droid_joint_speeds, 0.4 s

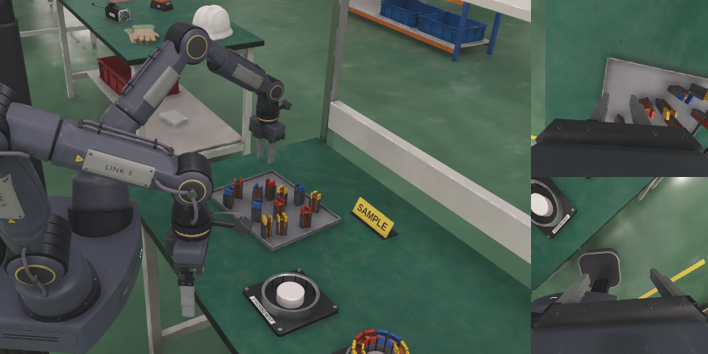R joints -11 2 -8 111 -21 69 11, 361 -260 266, 0 0 -100, 0 -100 0, 110. L joints 26 38 -19 74 -4 56 8, 456 538 102, 0 0 -100, 72 -69 0, 37. Torso joints 530. Base. Camera 501 -1064 980, -2 86 -51, 100 5 4

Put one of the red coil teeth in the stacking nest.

[0.00, 0.00, 0.00, 0.00, 0.00, 0.00, 0.00, 0.00, -0.40, -0.06, -0.05, 0.34, -0.08, -0.18, 0.42, 0.66, 0.000, 0.000, 0.000, 0.000]
